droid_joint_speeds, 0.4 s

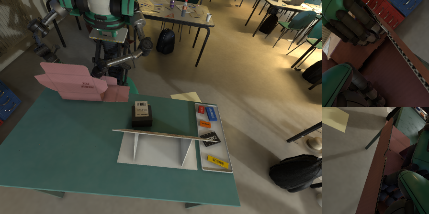R joints 54 42 -51 94 83 -74 -50, 495 -121 823, 3 -7 -100, 6 100 -7, 47, tips 15 17 124, 21 78 125, 4 80 126, -12 77 122, -27 79 110. L joints 64 30 -68 83 74 -51 -45, 565 23 798, 26 3 -97, -13 99 -1, 0, tips 14 -39 124, 21 -47 125, 4 -50 125, -13 -51 121, -28 -53 109. Torso joints 231. Base. Camera 1220 448 1557, -62 6 -78, -7 99 13

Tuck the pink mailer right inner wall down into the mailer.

[-0.01, -0.05, 0.08, -0.25, 0.11, 0.11, -0.67, 0.64, 0.000, 0.009, -0.002, 0.000, -0.008, 0.001, 0.000, -0.008, -0.002, 0.000, 0.000, 0.000, 0.000, -0.007, 0.000, 0.00, 0.00, 0.00, 0.00, 0.00, 0.00, 0.00, 1.00, 0.006, -0.054, -0.025, -0.002, 0.029, -0.013, 0.001, 0.012, -0.006, 0.000, 0.000, 0.000, 0.000, 0.000, 0.000, 0.000, 0.000, 0.000, 0.000]
